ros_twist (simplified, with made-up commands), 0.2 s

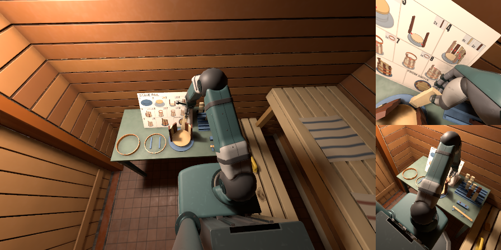R 594 143 943, -38 21 -90, 88 -21 -42, 7, tips 15 35 124, 24 56 125, 6 57 125. Base. Head -4 58. Camera 9 169 1744, 53 -4 -85, -7 -100 0

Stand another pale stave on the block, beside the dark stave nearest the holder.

twist: {linear: {x: -0.018, y: 0.005, z: -0.027}, angular: {x: 0.00, y: 0.00, z: 0.00}}
gripper: {position: 0.000}
thumb: {thumb_x: 0.000, thumb_y: 0.000, thumb_z: 0.000}
index: {index_x: 0.000, index_y: 0.000, index_z: 0.000}
middle: {middle_x: 0.000, middle_y: 0.000, middle_z: 0.000}
cmd_vel: {linear: {x: 0.000, y: 0.000}, angular: {z: 0.00}}
head: {pan: 0.00, tilt: 0.00}
